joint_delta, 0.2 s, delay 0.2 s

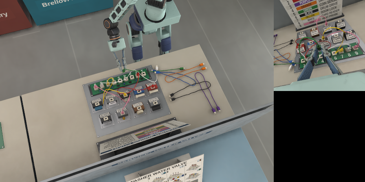R joints 40 26 -37 131 89 60 38, 347 -342 168, 75 -1 -66, -2 -100 -2, 15. Torso joints 390. Base. Camera 1022 -540 1550, -33 15 -93, 34 94 3

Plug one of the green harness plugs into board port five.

R555634541449580541412486 B500500500
